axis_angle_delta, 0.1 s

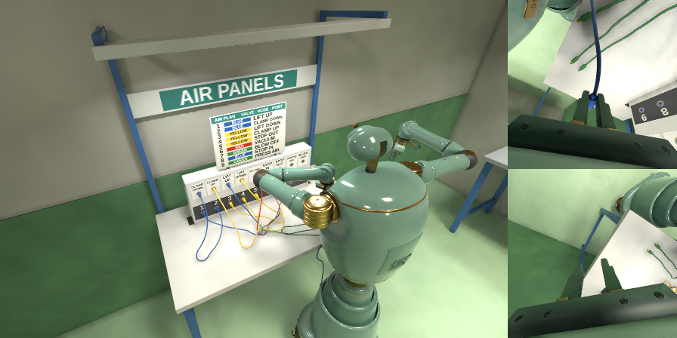R 323 -498 277, 15 14 -98, -64 77 1, 31. L 295 -39 221, 19 -39 -90, 90 43 1, 14. Base. Camera -475 731 1079, 76 -34 -55, -44 -90 -4

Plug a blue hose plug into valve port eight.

left position: 0.0 0.0 0.0; rotation: 0.86 0.38 -0.34 0.1; gripper: 0.0
base: 0.0 0.0 0.0
